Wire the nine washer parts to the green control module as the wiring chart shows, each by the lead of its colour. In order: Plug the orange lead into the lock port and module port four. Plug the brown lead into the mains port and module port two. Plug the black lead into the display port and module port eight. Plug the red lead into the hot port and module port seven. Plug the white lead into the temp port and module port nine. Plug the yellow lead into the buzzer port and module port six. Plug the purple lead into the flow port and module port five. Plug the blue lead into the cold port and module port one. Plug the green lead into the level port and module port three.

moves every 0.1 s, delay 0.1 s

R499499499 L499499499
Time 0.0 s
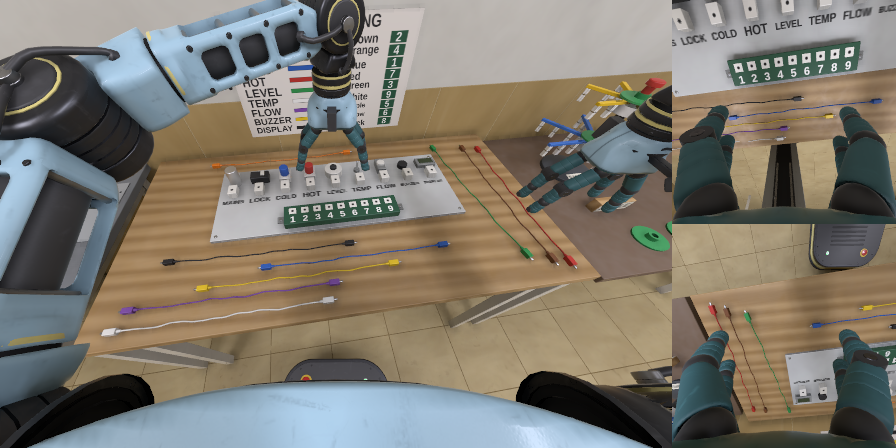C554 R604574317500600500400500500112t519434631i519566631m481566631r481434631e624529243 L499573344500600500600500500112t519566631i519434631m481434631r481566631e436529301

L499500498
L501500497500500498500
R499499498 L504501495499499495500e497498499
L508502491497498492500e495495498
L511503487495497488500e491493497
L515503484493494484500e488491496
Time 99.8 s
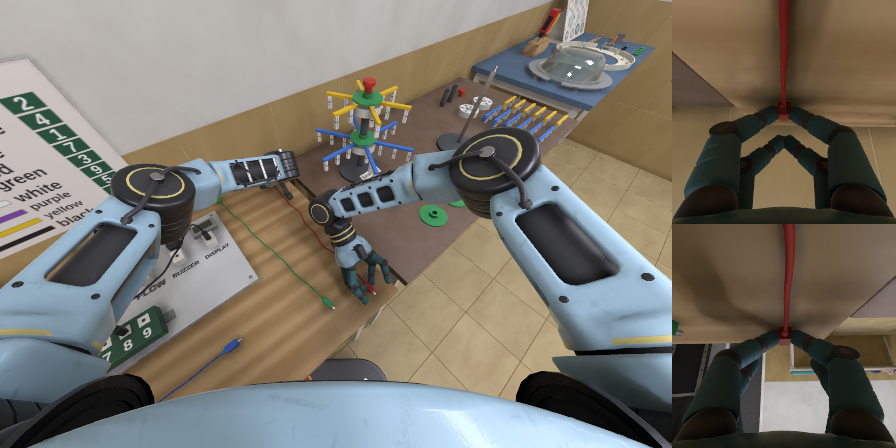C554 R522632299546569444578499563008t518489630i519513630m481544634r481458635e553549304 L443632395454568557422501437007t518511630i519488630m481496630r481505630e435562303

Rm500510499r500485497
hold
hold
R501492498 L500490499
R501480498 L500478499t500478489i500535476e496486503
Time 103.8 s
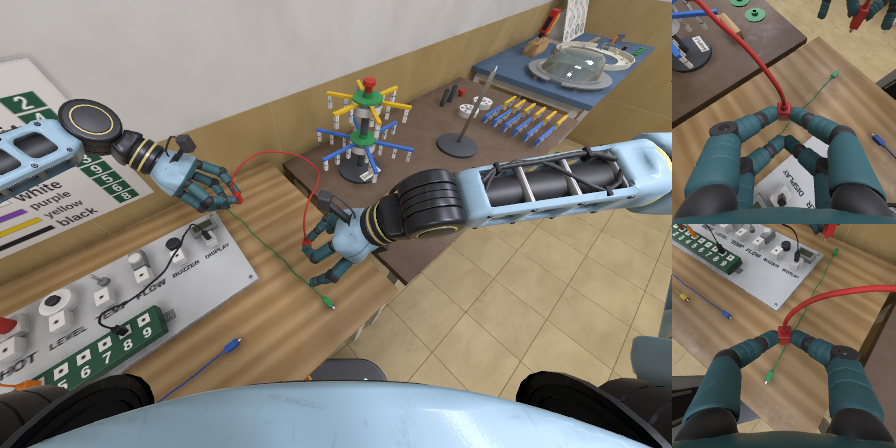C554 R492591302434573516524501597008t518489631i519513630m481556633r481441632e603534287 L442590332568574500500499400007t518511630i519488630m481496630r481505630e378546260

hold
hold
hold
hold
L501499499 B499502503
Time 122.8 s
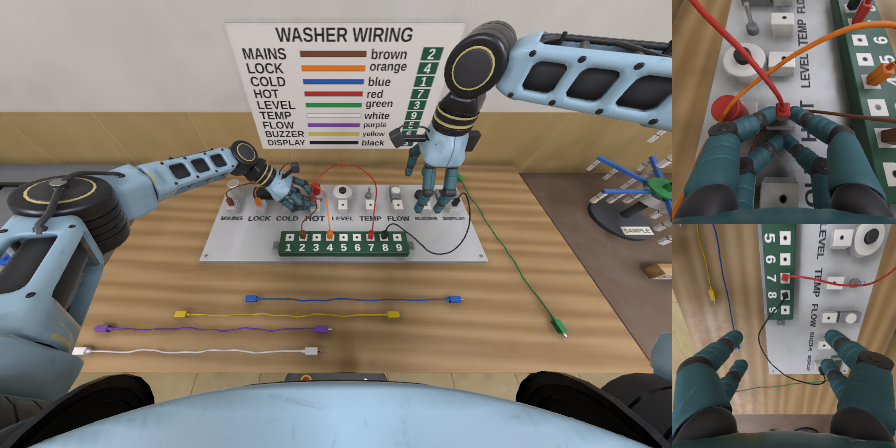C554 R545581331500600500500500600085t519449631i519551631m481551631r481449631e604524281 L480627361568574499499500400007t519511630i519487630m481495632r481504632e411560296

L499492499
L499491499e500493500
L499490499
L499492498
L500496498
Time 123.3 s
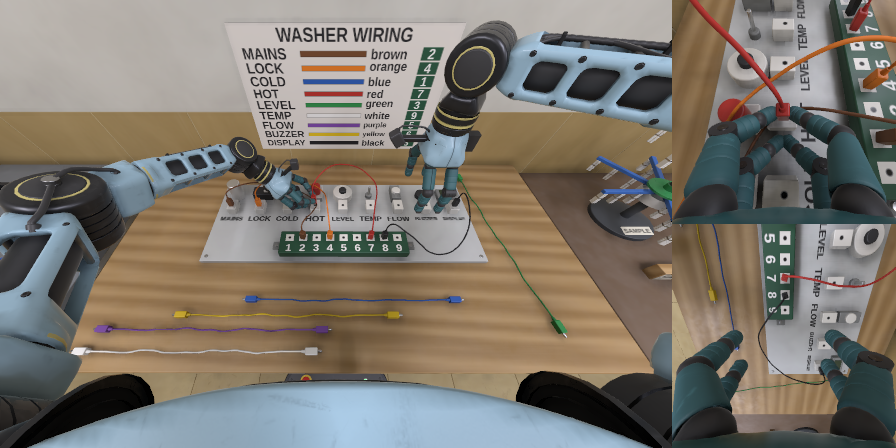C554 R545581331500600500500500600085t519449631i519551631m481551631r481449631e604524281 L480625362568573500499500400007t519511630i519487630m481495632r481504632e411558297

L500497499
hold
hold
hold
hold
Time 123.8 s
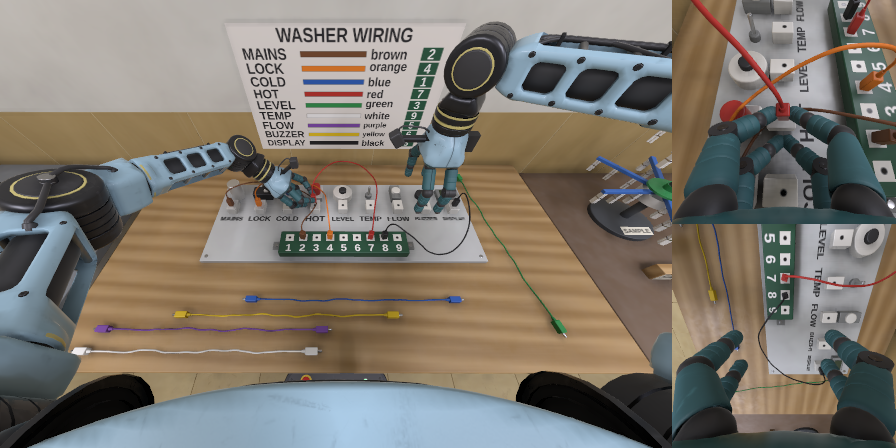C554 R545581331500600500500500600085t519449631i519551631m481551631r481449631e604524281 L480624361568573499499500400007t519511630i519487630m481495632r481504632e411558296

hold
hold
hold
L499497497503500503500
L498496495505500506500
L496496493505500506500
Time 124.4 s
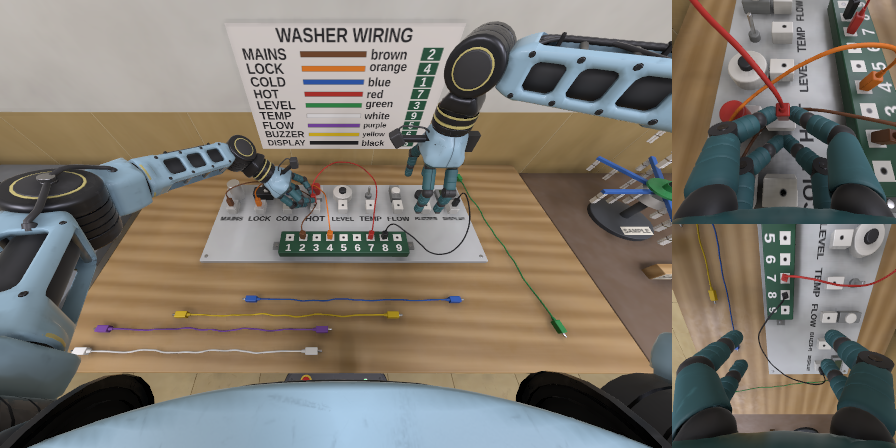C554 R545581331500600500500500600085t519449631i519551631m481551631r481449631e604524281 L479624361566575501499502400007t519511630i519487630m481495632r481504632e409556296

L494497492
L493498492
L493499494
L495499496
hold
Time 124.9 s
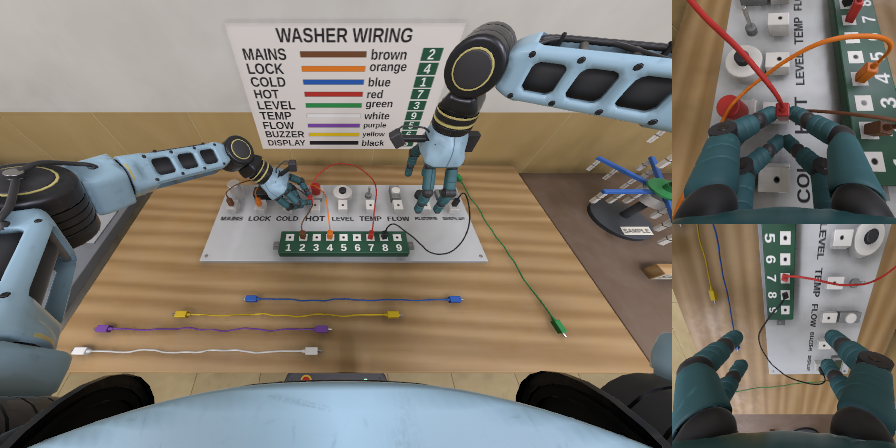C554 R545581331500600500500500600085t519449631i519551631m481551631r481449631e604524281 L477623359563577504499505400007t519511630i519487630m481495632r481504632e406554294

hold
hold
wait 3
L498495498500500501500
L495489497
L492482496
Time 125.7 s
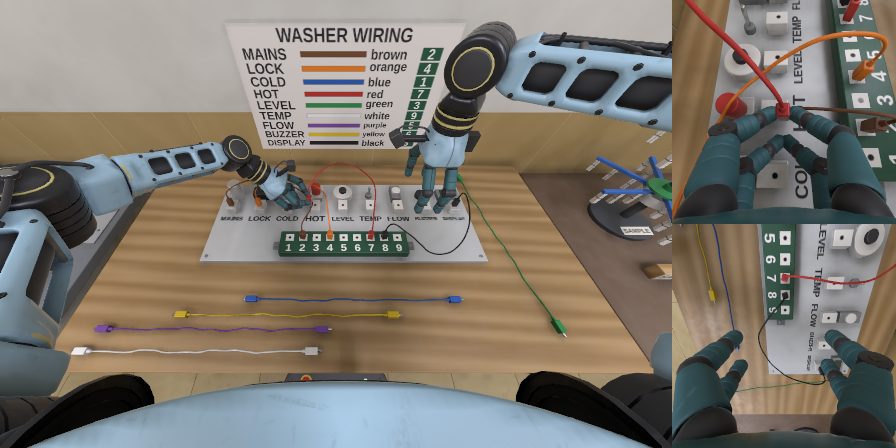C554 R545581331500600500500500600085t519449631i519551631m481551631r481449631e604524281 L476621358563578503499505400007t519511630i519487630m481495632r481504632e405553294

L491478496
L493479497
L495483497
L498488499
L499494499
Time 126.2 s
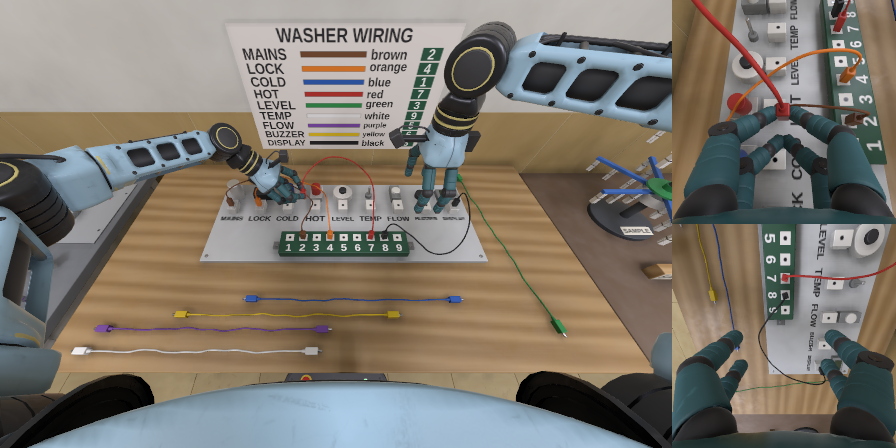C554 R545581331500600500500500600085t519449631i519551631m481551631r481449631e604524281 L473614358563578503499505400007t519511630i519487630m481495632r481504632e402549292

hold
hold
hold
hold
hold
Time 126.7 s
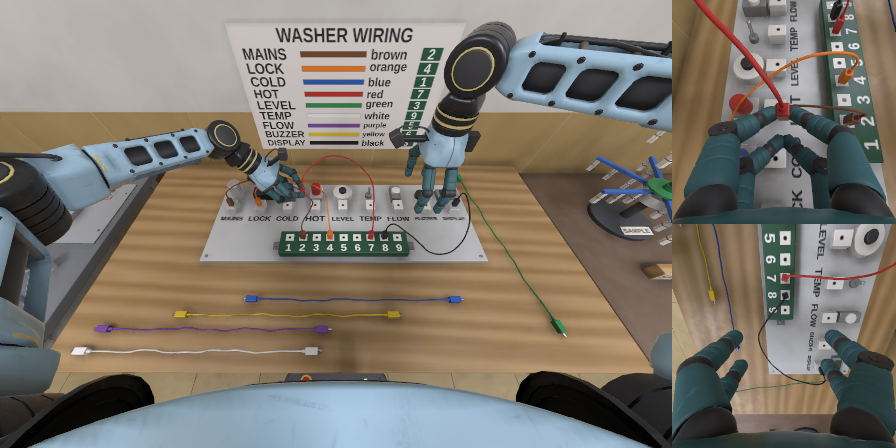C554 R545581331500600500500500600085t519449631i519551631m481551631r481449631e604524281 L473613358563578503499505400007t519511630i519487630m481495632r481504632e402549292

hold
hold
L506499499
Re499501501 L512499500e509497506
L519500501
L523502501
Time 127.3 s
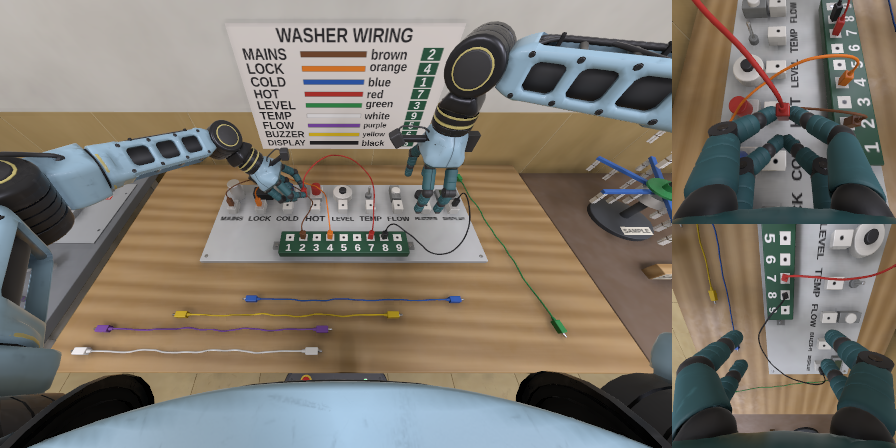C554 R545581331500600500500500600085t519449631i519551631m481551631r481449631e604524281 L476613358563578503499505400007t519511630i519487630m481495632r481504632e404548293

L521505501
L516508500
L508513499
L503518499
L500521499
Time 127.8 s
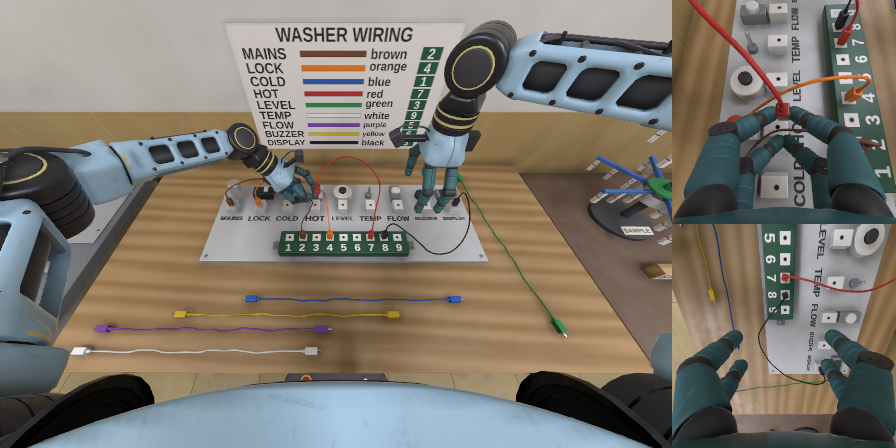C554 R545581331500600500500500600085t519449631i519551631m481551631r481449631e603524281 L482617358563578503499504400007t519511630i519487630m481495632r481504632e408551295

L500519499
L500515499
L499510500
L496506502
L494502505
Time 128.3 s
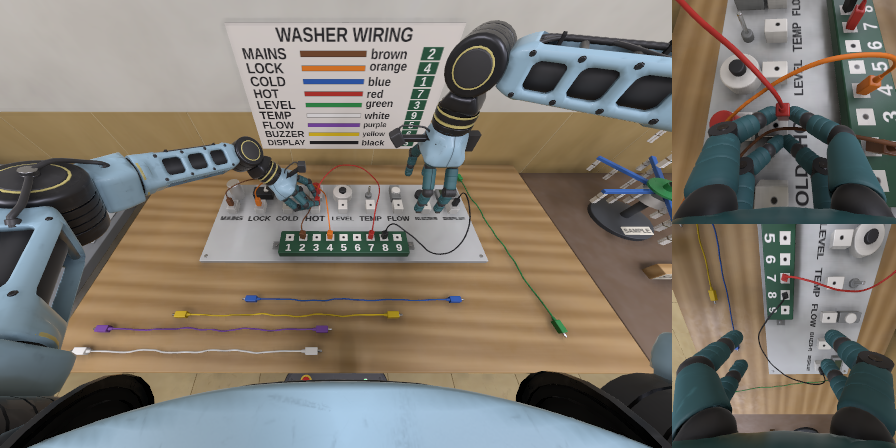C554 R545581331500600500500500600085t519449631i519551631m481551631r481449631e604524281 L482624359563578503499505400007t519511630i519487630m481495632r481504632e409555296

L494500506
L494499506
hold
hold
hold
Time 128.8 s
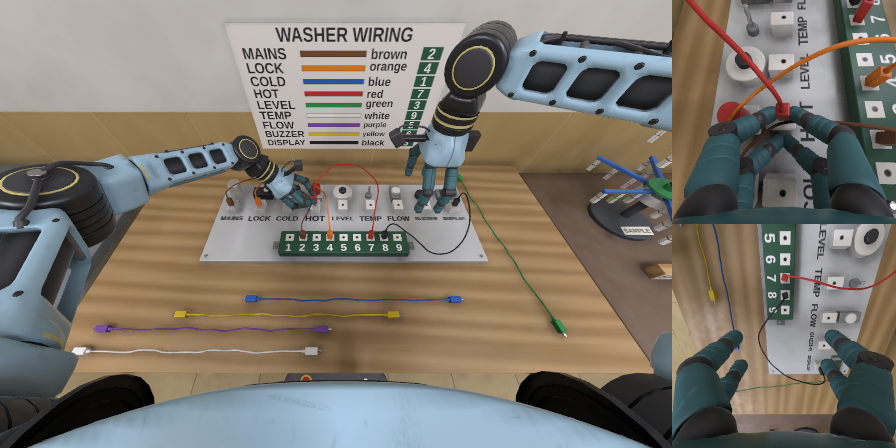C554 R545581331500600500500500600085t519449631i519551631m481551631r481449631e604524281 L480624361563578503499505400007t519511630i519487630m481495632r481504632e410556296

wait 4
L500500499
L500501500
L500504499
L500506499
L500506499e504501501
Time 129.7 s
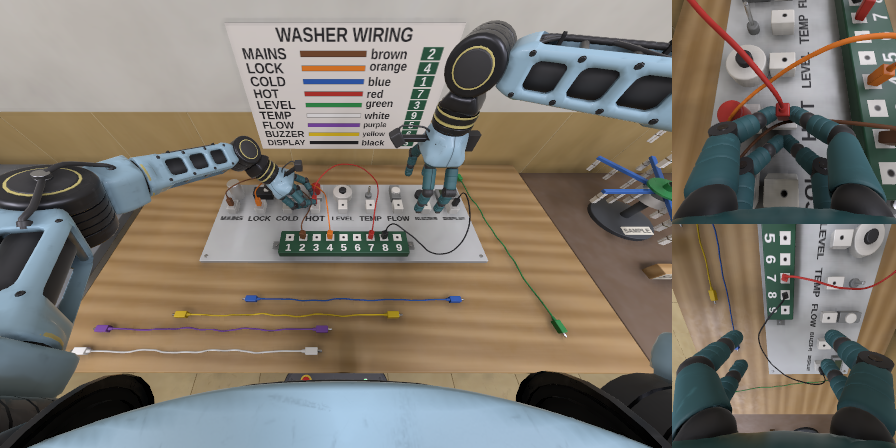C554 R545581331500600500500500600085t519449631i519551631m481551631r481449631e604524281 L480626361563578503499505400007t519511630i519487630m481495632r481504632e410556296

L500506499
L500506499
L501507498
L501509498
L500510498
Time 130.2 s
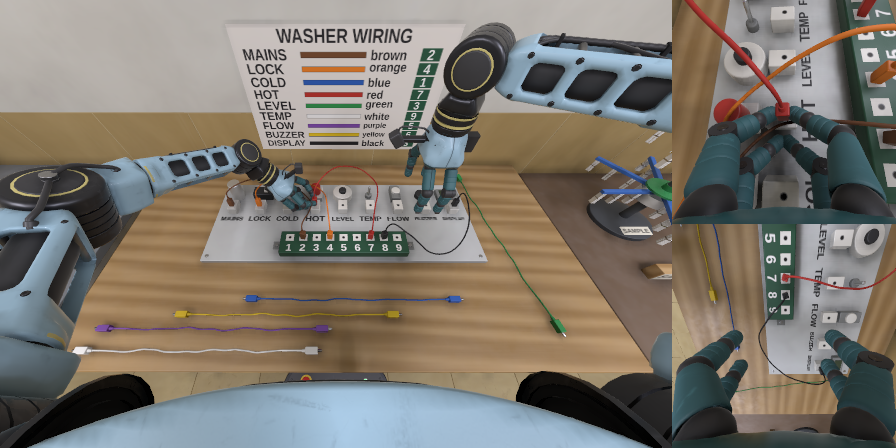C554 R545581331500600500500500600085t519449631i519551631m481551631r481449631e604524282 L480627362563577503499505400007t519510630i519487630m481495632r481504632e411557297

L500512498
L500513498
hold
L501508499499500501500
L501506499
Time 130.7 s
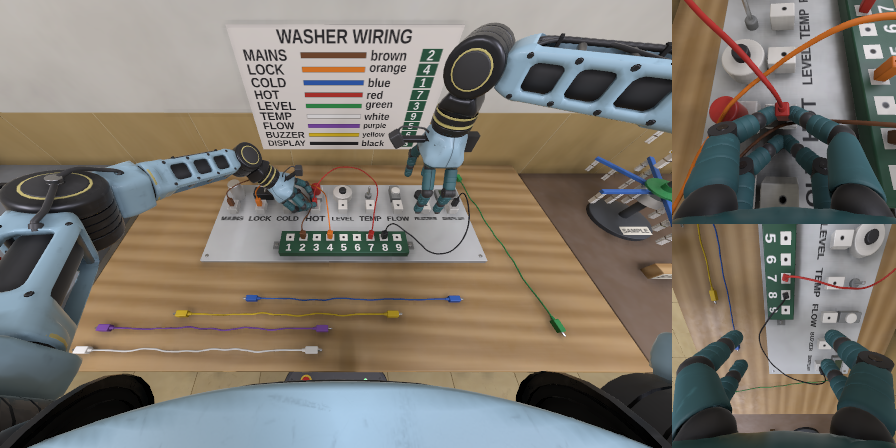C554 R545581332500600500500500600085t519449631i519551631m481551631r481449631e603524282 L480629362564577504499505400007t519510630i519487630m481495632r481504632e411558298

L500503499
L500502499
hold
hold
L500501499t499478488m500535473r500464472
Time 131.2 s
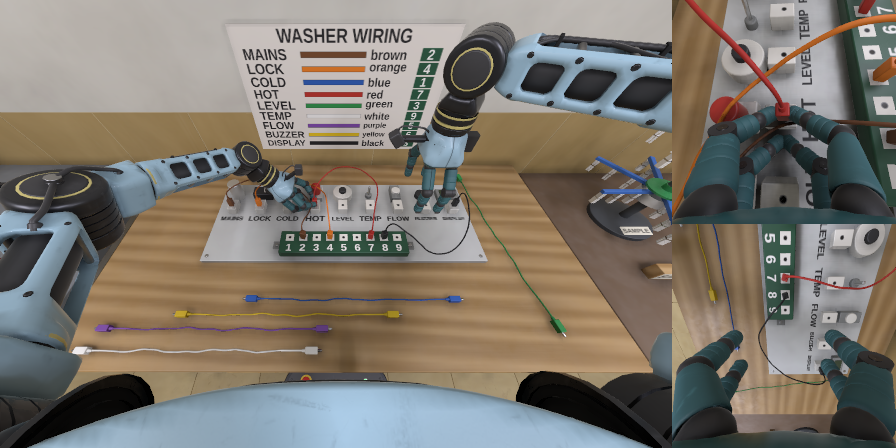C554 R545581331500600500500500600085t519449631i519551631m481551631r481449631e603524282 L480628362563577503499505400007t519510630i519487630m481495632r481504632e411558297

L500500499500500500500t499484492i500526486m500526482r500474481
L500499499t499497498i500509496m500505494r500496494
L500497499t500506501i500497500m500489499r500512499
L499492499500500504500t500507501i500495501m500488500r500513500
L498484498499500509500t500507501i500495501
L496473498499499518500t500504501
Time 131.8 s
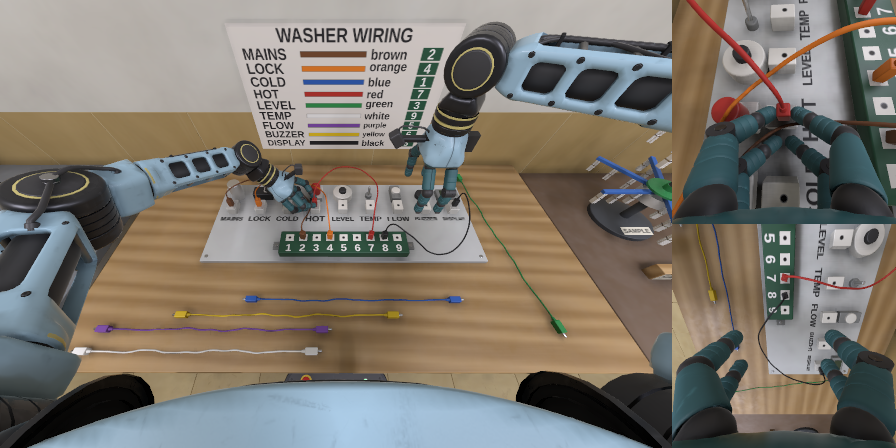C554 R545581331500600500500500600085t519449631i519551631m481551631r481449631e604524281 L480627361562579503499505400017t519516631i519484631m481486631r481514631e411555297

L492464498498499528500t500501500i500499500e521450509
L487458499497499537500
R500500499 L481453499497499541500t500499500
L474445498498499537500
L470440494499499530500
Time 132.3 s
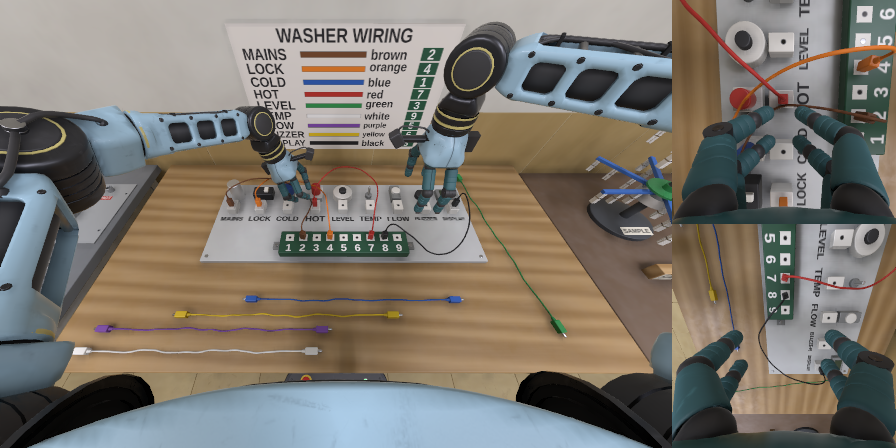C554 R545581331500600500500500600085t519449631i519551631m481551631r481449631e603524281 L474611361522598501499501400020t519518631i519482631m481482631r481518631e421534299

L473440483499499519500
L481444471
L489450462
L495458460
L498472471
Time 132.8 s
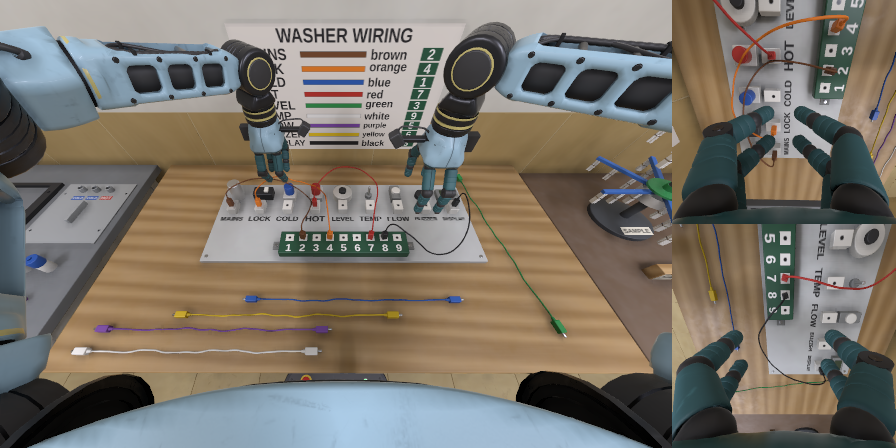C554 R545581331500600500500500600085t519449631i519551631m481551631r481449631e604524281 L465588352501600501500501400020t519518631i519482631m481482631r481518631e415519291

L500486484
hold
hold
hold
hold
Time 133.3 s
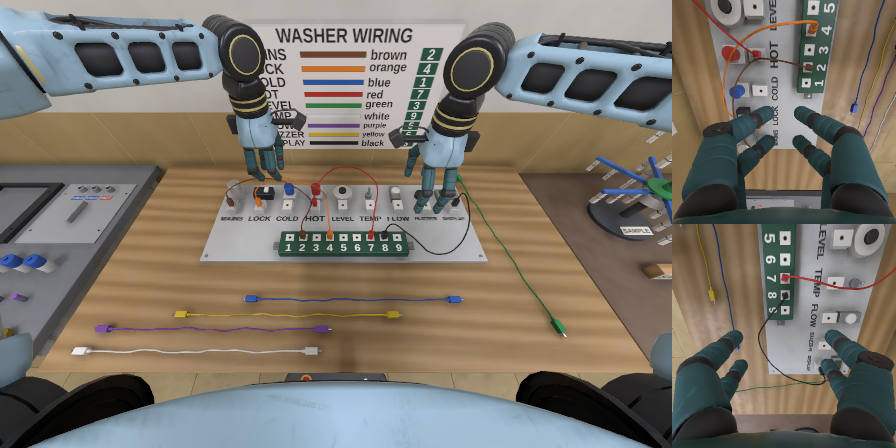C554 R545582331500600500500500600085t519449631i519551631m481551631r481449631e603524281 L465583346500600500500500400020t519518631i519482631m481482631r481518631e413518290

B499502500
B495510500
B489520500
B484530500
B480539500
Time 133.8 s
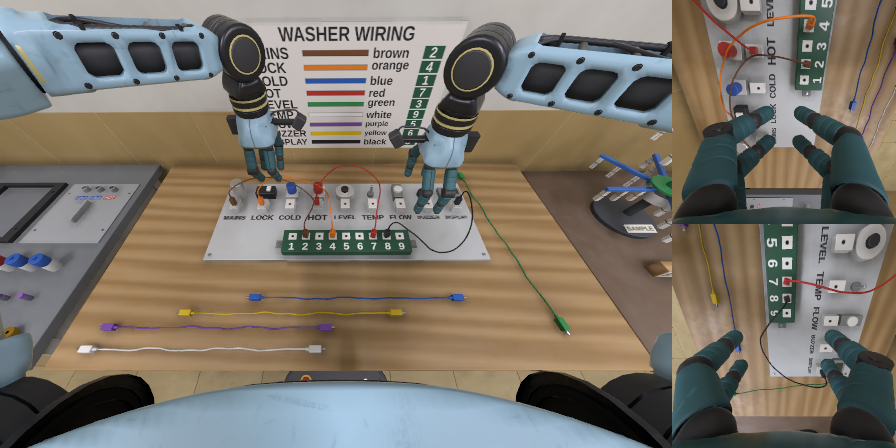C554 R544582331499600499500501600085t519449631i519551631m481551631r481449631e600524279 L464583346500600499500499400020t519518631i519482631m481482631r481518631e409517287

B476546500
B472551500
B471555499
B470557499
B470556500
